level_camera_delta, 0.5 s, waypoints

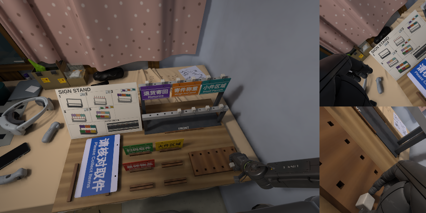R 365 745 247, 10 99 2, -14 0 99, 16, tips 13 20 104, 13 59 106, 6 37 62, -9 34 55, -18 32 50. L -411 239 81, 0 100 0, 14 0 -99, 81, tips 13 10 103, 18 -89 104, 3 -90 105, -11 -90 102, -24 -88 86. Base. Head -8 50. Camera 821, 0 77 64, 100 0 0

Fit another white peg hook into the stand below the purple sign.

R500502500500500500493t500504500i500494500m500500500r500500500l501500499 L500500500
